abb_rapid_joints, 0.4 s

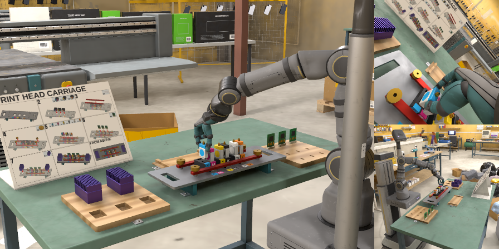R joints -11 -1 23 113 -30 40 52, 438 204 940, 0 0 -100, 100 2 0, 14, tips 12 20 104, 13 56 105, 5 37 53. Torso joints 431. Base. Camera -693 1029 1390, 80 -54 -26, -56 -83 -1
MoveAbsJ [-11.4,-0.8,23.0,112.9,-30.4,39.8,52.1], vmax, fine, tool0;
g_MoveTo 14.2;
Set_thumb [12.4,20.0,104.3];
Set_index [13.1,56.2,105.3];
Set_middle [5.4,37.4,52.8];
Set_torso [430.6];
Set_base [0.0,0.0,0.0];

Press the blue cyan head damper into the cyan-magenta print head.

MoveAbsJ [-11.4,-0.6,23.0,113.3,-30.8,39.3,52.6], vmax, fine, tool0;
g_MoveTo 0.0;
Set_thumb [15.9,46.2,94.7];
Set_index [17.1,30.4,94.2];
Set_middle [5.4,36.9,53.1];
Set_base [-0.1,0.0,0.0];
